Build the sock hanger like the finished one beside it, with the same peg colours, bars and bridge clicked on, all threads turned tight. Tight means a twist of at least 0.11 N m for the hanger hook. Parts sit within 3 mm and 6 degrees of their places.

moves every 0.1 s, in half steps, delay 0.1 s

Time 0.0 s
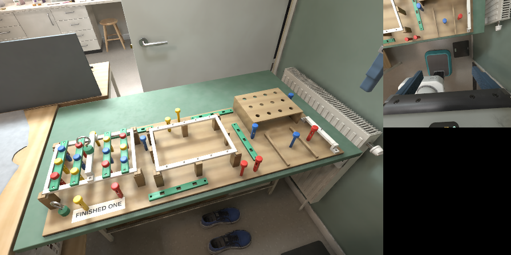C545 R599560338500600501598500521110e572492249

hold
B500500505
B500500517
B500500536
R498500500 B500500557
B500500576
R496500500 B500500589
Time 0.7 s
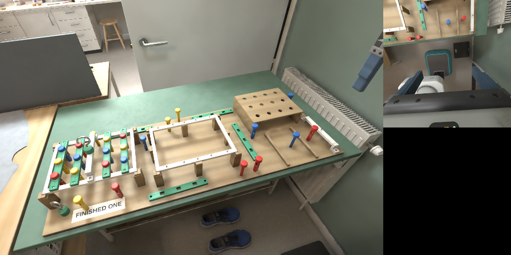C545 R592560339500600501596500528110e571492248

B500501596
B501501597
B501501591
B501501578
B500501561
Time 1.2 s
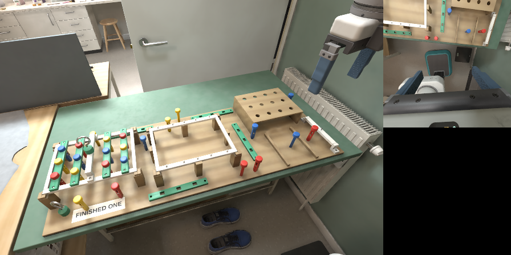C545 R567560340500600501588500548110e568492247

R502500500 B501501539
B507502520
B518502504
R498502504 B530501491
R498502506 B538500480
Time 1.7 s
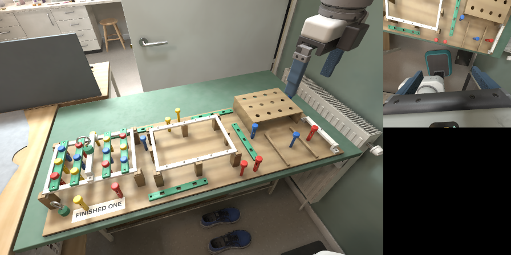C545 R557559343500600501583500555110e563492252

B542499471
B541499466
B535498467
B524498473
B512497481
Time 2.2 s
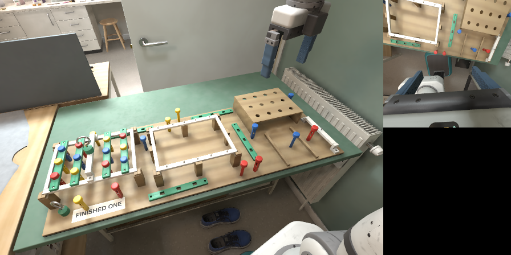C545 R552560361500600500586500551110e554492268

hold
hold
hold
hold
hold
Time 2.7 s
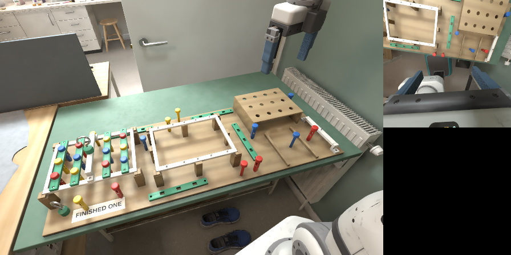C545 R553560362500600501587500549110e553492269

hold
hold
hold
R494508498500504500460 B500500500
R485520493500512500460
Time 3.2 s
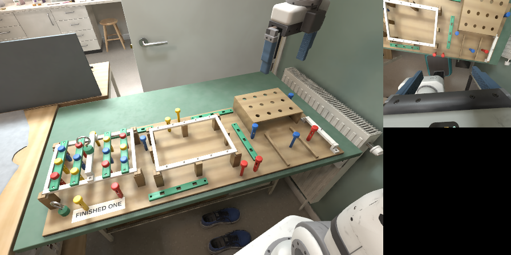C545 R553560362500600501587500549110e553492269

R461548483500530500460
R433572471500548500460
R406590459500570500460
R388594451500584500460
R377598448500592500464
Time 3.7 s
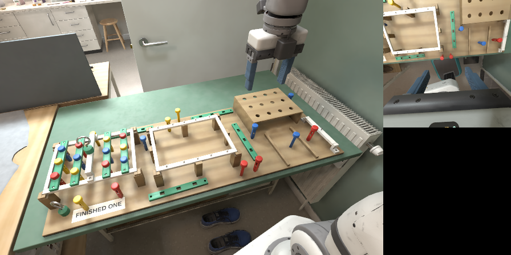C545 R537576356500600500599500511070e553492267

R373598446500594500500
R373600446500596500500
R373600446500596502500
R373598446500594502500
R378598450500592502500
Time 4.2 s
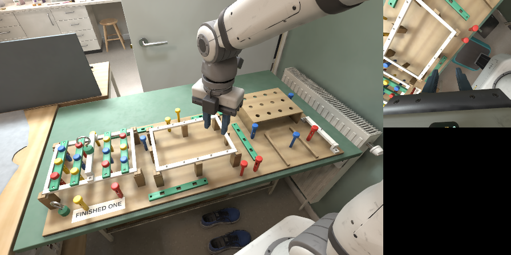C545 R506601342501600500576499435038e546493277

R394600456500580502500
R415598465500564502500
R446594476500540502500
R471586488500522502500
R490562497
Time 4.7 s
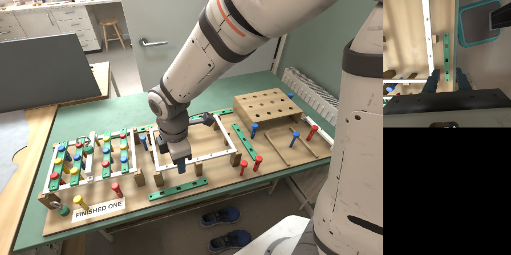C545 R485625333501600500531499405038e528498291

R498536500
R500514500
hold
hold
hold
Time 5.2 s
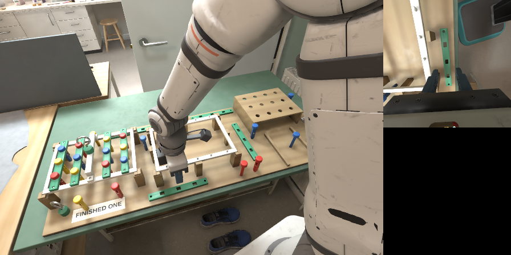C545 R484632333500600500529500404038e525500294

R500508500
R500520500
R498548500
R496570500
R496586500
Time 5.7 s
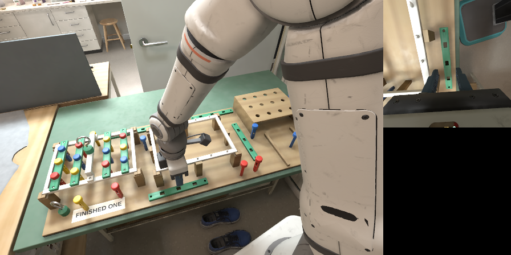C545 R483641333500600500529500404038e520503299

R496582500
R498560500
R500536500502502502474
R500514500
R502504498500500500500
